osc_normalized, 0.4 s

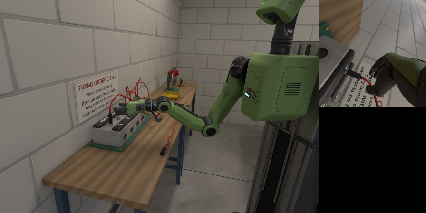R 641 -274 189, 74 -65 -16, 66 74 8, 28, tips 15 25 124, 24 68 125, 6 68 125, -10 40 66. Base. Camera 578 659 516, -14 -94 -32, -99 14 3

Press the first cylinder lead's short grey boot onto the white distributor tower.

[-0.405, -0.223, 0.128, 0.203, 0.174, -0.169, 0.41, 0.000, 0.000, 0.000, 0.000, 0.000, 0.000, 0.000, 0.000, 0.000, 0.000, 0.000, 0.000, 0.000, 0.000, 0.000]
